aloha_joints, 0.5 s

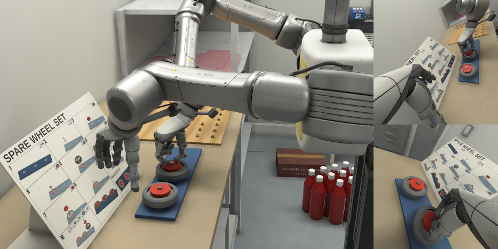R joints 112 28 -106 112 -123 44 -90, 489 95 66, 0 0 -100, 79 62 0, 5, tips 17 35 123, 19 66 124, 7 47 80, -11 43 71. L joints 60 111 -54 121 124 -51 -23, 501 444 231, 0 0 -100, -71 70 -1, 104, tips 9 10 133, 25 -112 135, 6 -113 135, -11 -113 131. Torso joints 656. Base. Camera 186 1227 708, 20 -89 -41, -98 -20 -4
[1.045, 1.946, -0.946, 2.107, 2.155, -0.884, -0.397, 1.00, 0.009, 0.010, 0.133, 0.025, -0.112, 0.135, 0.006, -0.113, 0.135, -0.011, -0.113, 0.131, 1.957, 0.488, -1.854, 1.947, -2.148, 0.763, -1.564, 0.04, 0.017, 0.035, 0.123, 0.019, 0.066, 0.124, 0.007, 0.047, 0.080, -0.011, 0.043, 0.071, 0.656, 0.000, 0.000, 0.000]

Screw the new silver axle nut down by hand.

[1.046, 1.945, -0.946, 2.107, 2.154, -0.884, -0.395, 1.00, 0.009, 0.010, 0.133, 0.025, -0.112, 0.135, 0.006, -0.113, 0.135, -0.011, -0.113, 0.131, 1.954, 0.487, -1.852, 1.945, -2.148, 0.772, -1.551, 0.00, 0.018, 0.041, 0.123, 0.019, 0.060, 0.124, 0.007, 0.047, 0.080, -0.011, 0.043, 0.071, 0.656, 0.000, 0.000, 0.000]
